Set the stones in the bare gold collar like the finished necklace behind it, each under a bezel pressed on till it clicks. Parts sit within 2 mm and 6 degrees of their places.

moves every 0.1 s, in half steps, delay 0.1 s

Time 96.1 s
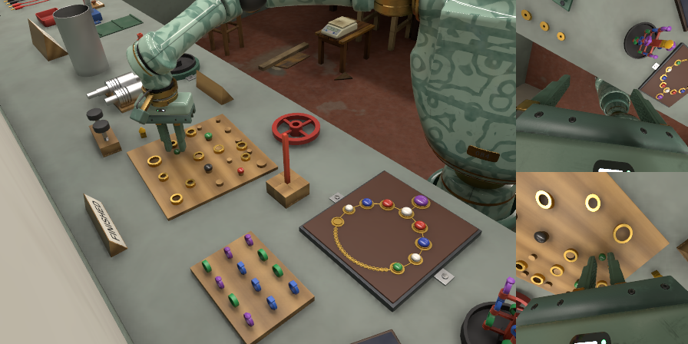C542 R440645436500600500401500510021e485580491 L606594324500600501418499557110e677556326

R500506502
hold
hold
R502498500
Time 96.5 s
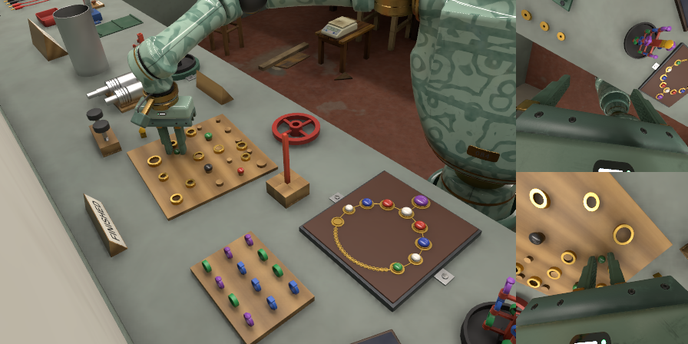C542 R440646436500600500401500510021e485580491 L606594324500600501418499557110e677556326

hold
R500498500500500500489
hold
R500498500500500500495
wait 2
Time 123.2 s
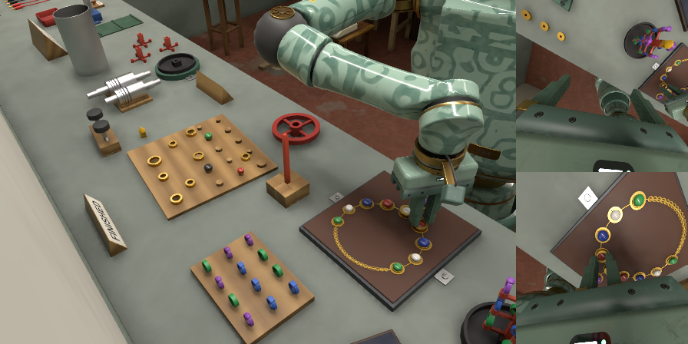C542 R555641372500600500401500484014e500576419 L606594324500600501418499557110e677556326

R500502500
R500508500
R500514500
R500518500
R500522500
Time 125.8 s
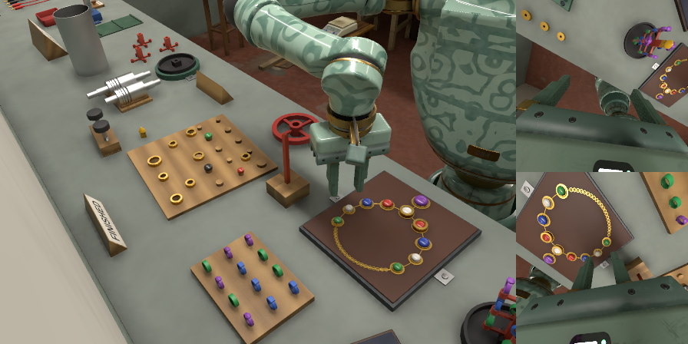C542 R518627381500600500401500484032e486570446 L606594324500600501418499557110e677556326

R396494526500498500500
R396496526
R396500528
R396502526
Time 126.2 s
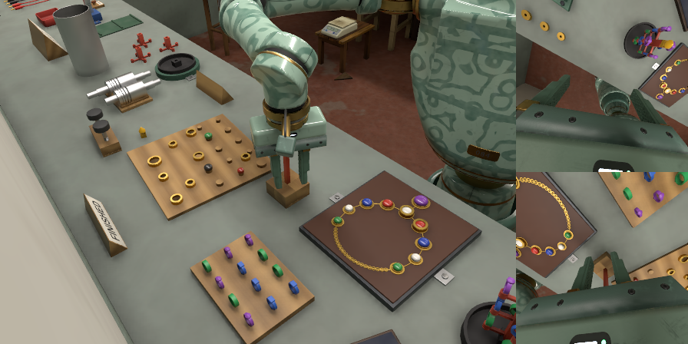C542 R498626385501600500401501483032e483572455 L606594324500600501418499557110e677556326

R396504526
R396508526
R397510524
R397514524
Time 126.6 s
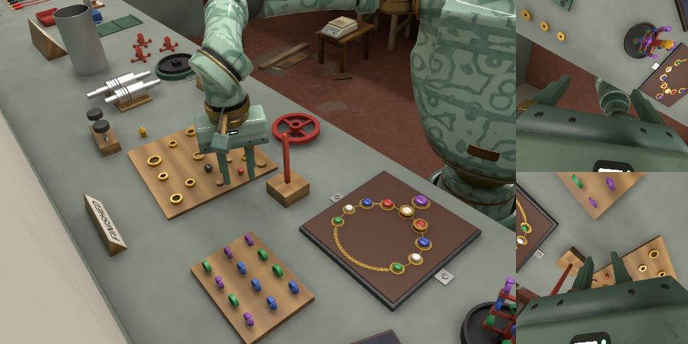C542 R476628391501600500401501483032e482574462 L606594324500600501418499557110e677556326

R399520525
R403526525
R411532522
R426538518
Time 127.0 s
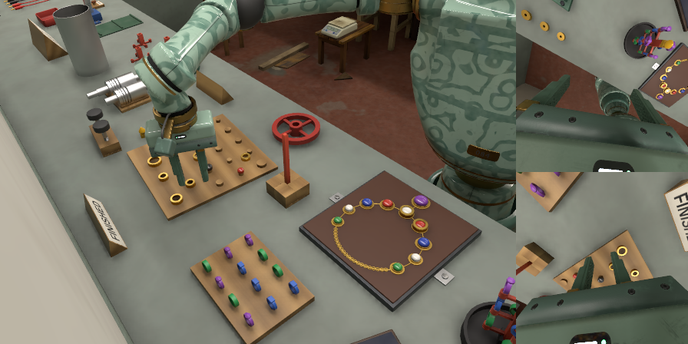C542 R454632396501600500401501483032e482577463 L606594324500600501418499557110e677556326

R455538509
R480534502
R496524500
R500514500
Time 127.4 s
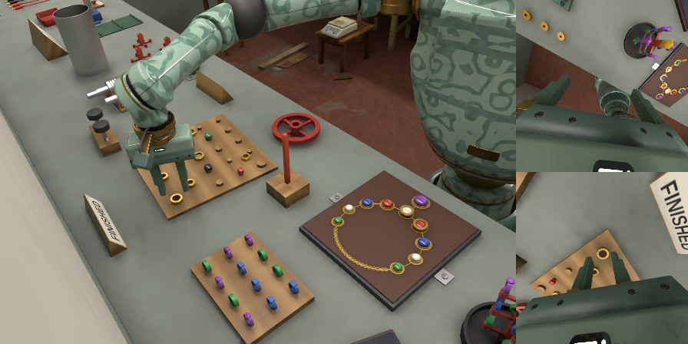C542 R446640398501600500401501483032e483581460 L606594324500600501418499557110e677556326

R500508500
hold
hold
hold
hold
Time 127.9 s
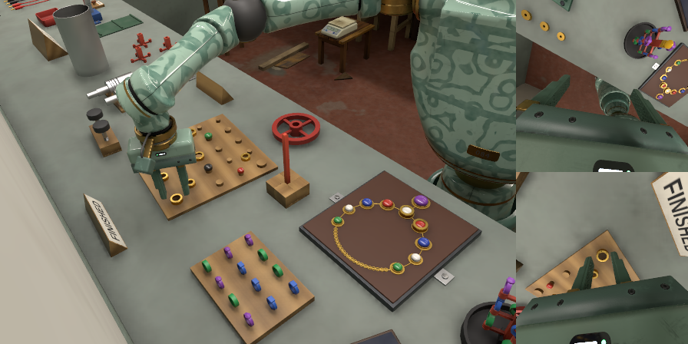C542 R446642398500600500401500483032e483582460 L606594324500600501418499557110e677556326

R500506500
R498514502
R500516502
R500514500
R500510500
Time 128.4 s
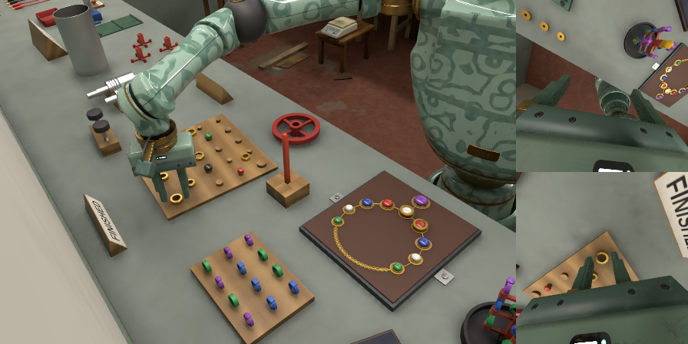C542 R445644398500600500401500483032e483583459 L606594324500600501418499557110e677556326

R500506500
hold
hold
hold
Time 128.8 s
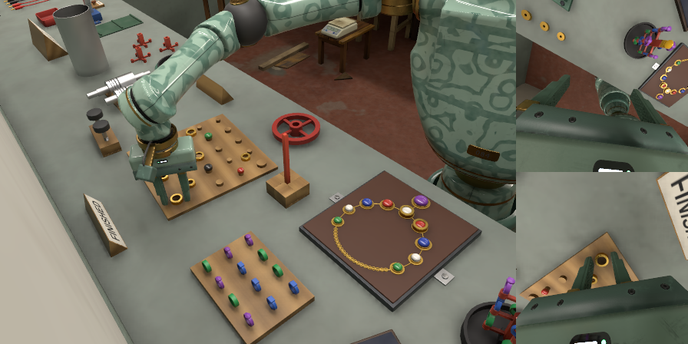C542 R445646397500600500401500483032e483584459 L606594324500600501418499557110e677556326

hold
R502498502500500500468
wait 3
R500498500
R500488500
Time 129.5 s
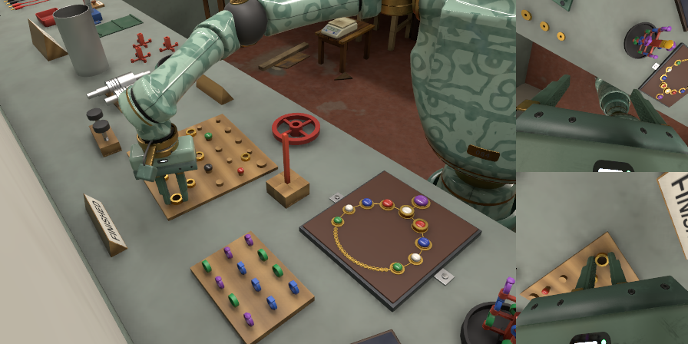C542 R445646398500600500401500483023e483584459 L606594324500600501418499557110e677556326

R504474498500498500500
R517464490500496500500
R537458478500494500500
R560460465500492500500
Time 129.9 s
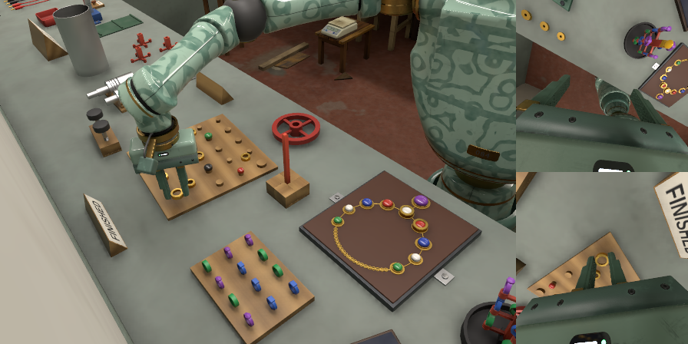C542 R449639395500600499402500481023e483581459 L606594324500600501418499557110e677556326

R578466455502490500500
R586474449502488500500
R590482450500488498500
R594486456498488498500e503486474
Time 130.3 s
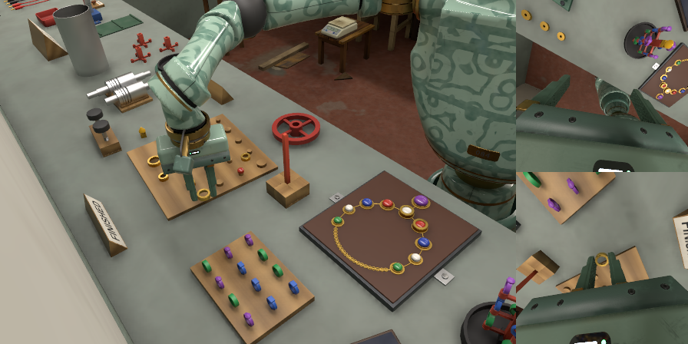C542 R467633385499600500404500473023e483579455 L606594324500600501418499557110e677556326

R595488461500488498500
R598490467500488500500
R600494473500490500500
R601496481500490498500
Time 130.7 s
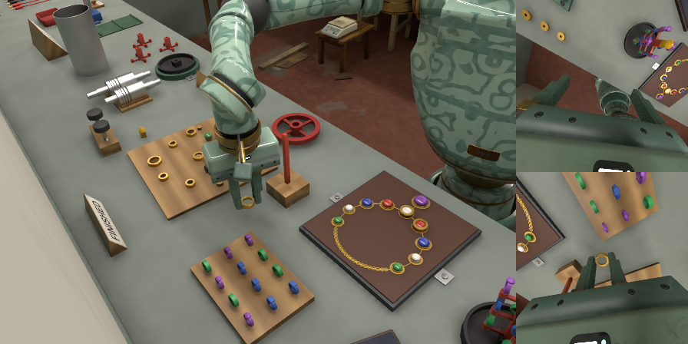C542 R485632378499600500406499465023e484577451 L606594324500600501418499557110e677556326

R604498488500488498500
R605500498500488500500
R604502504500488500500
R603504512500488498500
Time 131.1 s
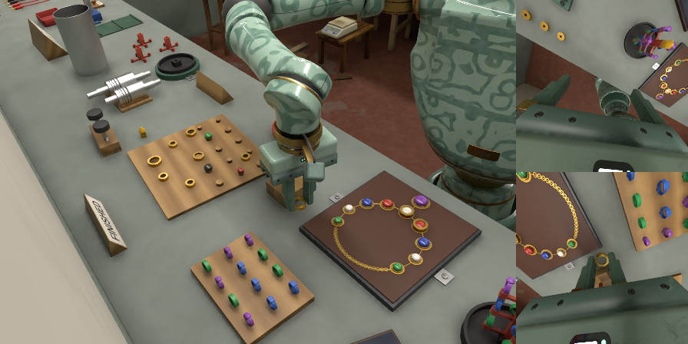C542 R507631377499600500409499458023e485576446 L606594324500600501418499557110e677556326

R603506518500488498500
R600506524500490498500
R600508525500488498500
R592512527500488500500
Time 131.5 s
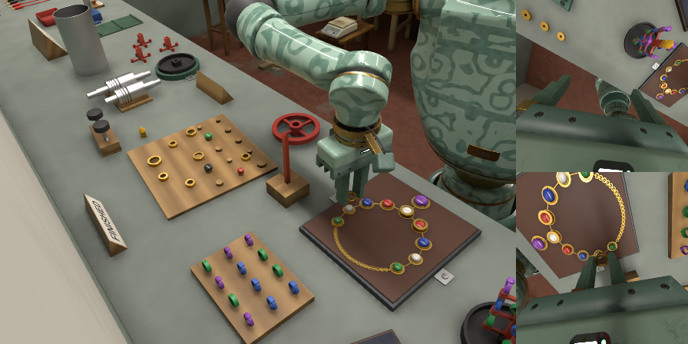C542 R528633381500600500413500450023e487575441 L606594324500600501418499557110e677556326

R582516525500490500500
R556520519500490498500
R529522511500492498500
R511518505
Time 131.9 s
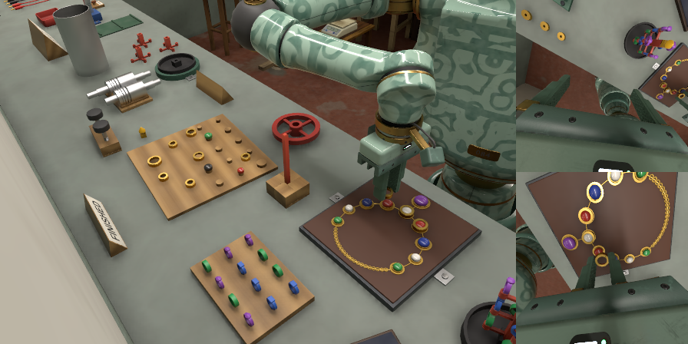C542 R543637385500600500418500443023e490577434 L606594324500600501418499557110e677556326

R504514502
hold
R500502500
hold
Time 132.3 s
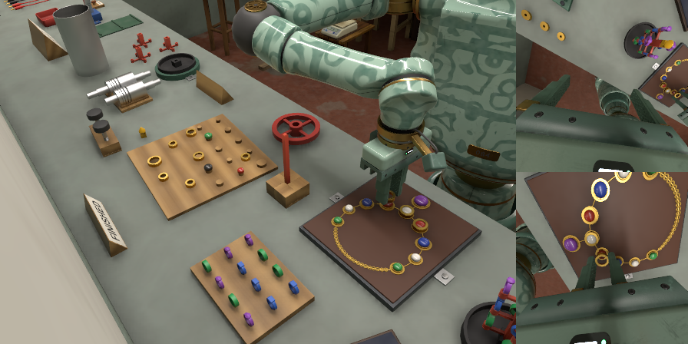C542 R544639386500600500418500443023e490578434 L606594324500600501418499557110e677556326

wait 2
R500506500
R502514500
R502516500
R500514500
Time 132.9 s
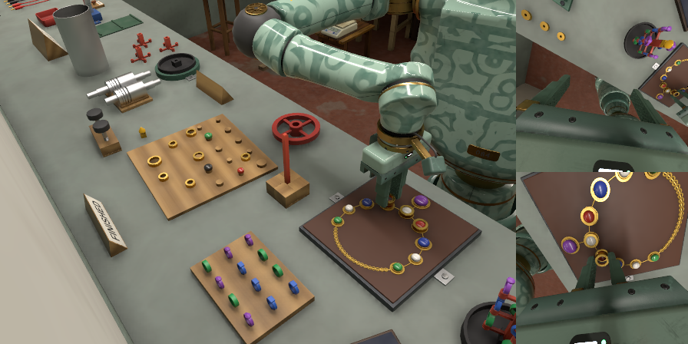C542 R544641386500600500418500443023e490579434 L606594324500600501418499557110e677556326

R500514500
R500514500
R500516502
R500520502
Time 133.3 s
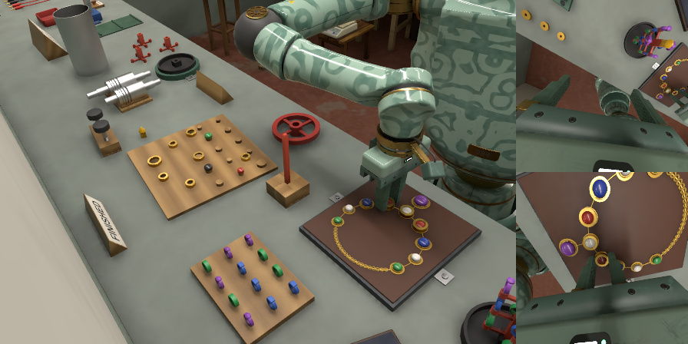C542 R544643385500600500418500443023e491581434 L606594324500600501418499557110e677556326

R500522502
R500522502
R500520502
hold
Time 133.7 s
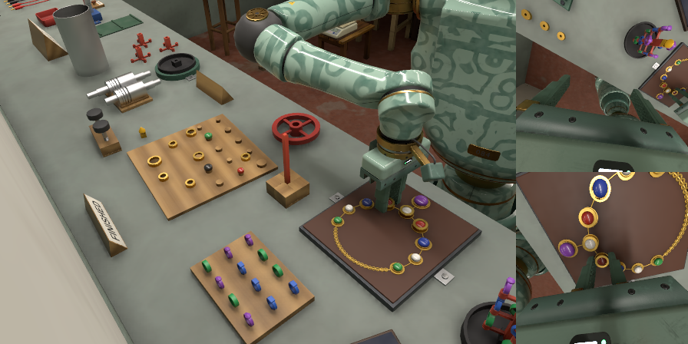C542 R544644385500600499418500443023e491582434 L606594324500600501418499557110e677556326

hold
R500510502
R500504502
R500500502
R500498502
R500496502
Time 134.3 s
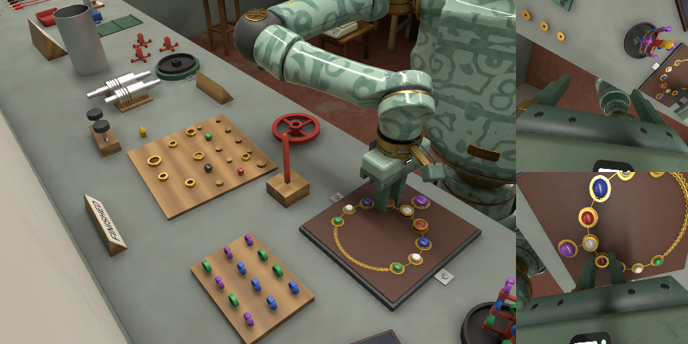C542 R544644385500600500418500443023e491582434 L606594324500600501418499557110e677556326

hold
hold
R500498502500500500500
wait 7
R500500502500500500510
R500500502500500500509
hold
